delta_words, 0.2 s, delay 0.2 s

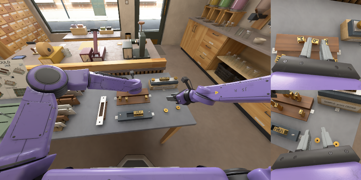R 227 463 346, -34 78 53, 84 0 54, 33. L -4 514 478, 1 75 66, 100 0 -1, 27. Base. Camera 1458, 0 75 66, 100 0 0

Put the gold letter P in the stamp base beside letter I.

R right 4 up 3 away 1 ccw 3 tipleft 1 L right 2 down 3 away 5 tipnear 1 ccw 1 B500500500
